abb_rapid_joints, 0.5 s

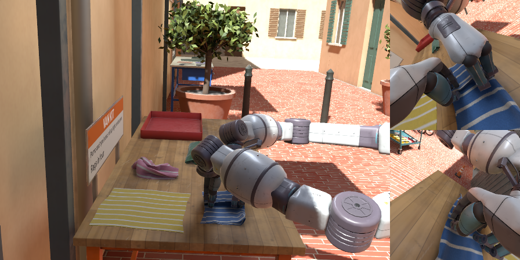R joints 118 38 -76 88 109 -69 -44, 793 -49 871, 0 4 -100, 1 100 4, 6, tips 22 48 151, 30 72 153, 6 75 153. L joints 117 19 -68 63 103 -76 -51, 889 -45 871, 0 -4 -100, 2 100 -4, 9, tips 22 -45 152, 30 -74 154, 6 -75 154. Torso joints 268. Base. Camera 963 1219 1459, -1 -97 -26, -100 -1 4
T_ROB_R: MoveAbsJ [118.2,37.9,-75.6,87.9,109.2,-68.9,-43.7], vmax, fine, tool0;
T_ROB_R: g_MoveTo 5.6;
T_ROB_R: Set_thumb [22.3,47.7,150.7];
T_ROB_R: Set_index [29.9,72.2,152.9];
T_ROB_R: Set_middle [5.8,75.1,153.4];
T_ROB_L: MoveAbsJ [116.8,19.0,-68.3,63.2,103.0,-76.4,-51.3], vmax, fine, tool0;
T_ROB_L: g_MoveTo 9.0;
T_ROB_L: Set_thumb [22.2,-45.0,152.0];
T_ROB_L: Set_index [30.2,-74.2,153.8];
T_ROB_L: Set_middle [5.8,-74.6,153.7];
Set_torso [268.3];
Set_base [0.0,0.0,0.0];

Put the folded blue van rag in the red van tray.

T_ROB_R: MoveAbsJ [117.9,38.0,-75.4,87.7,109.6,-68.9,-43.9], vmax, fine, tool0;
T_ROB_R: g_MoveTo 0.3;
T_ROB_R: Set_thumb [22.3,50.8,150.8];
T_ROB_R: Set_index [29.9,69.5,153.0];
T_ROB_R: Set_middle [5.8,71.7,153.4];
T_ROB_L: MoveAbsJ [116.4,19.1,-68.0,63.2,103.3,-76.2,-51.6], vmax, fine, tool0;
T_ROB_L: g_MoveTo 0.0;
T_ROB_L: Set_thumb [22.2,-50.4,150.4];
T_ROB_L: Set_index [30.0,-70.1,152.6];
T_ROB_L: Set_middle [5.8,-72.5,153.0];
Set_base [0.1,-0.2,0.0];
